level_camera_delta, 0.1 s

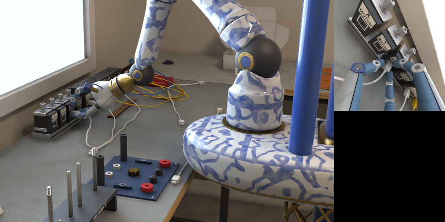R -270 469 1457, -81 53 24, 0 -41 91, 24, tips 0 -21 147, 16 9 146, -18 11 146. Base. Camera 527, 1 31 95, 100 -2 0

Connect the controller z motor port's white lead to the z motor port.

R506495498500500500504t500501500i505502502m500500500 B500500500
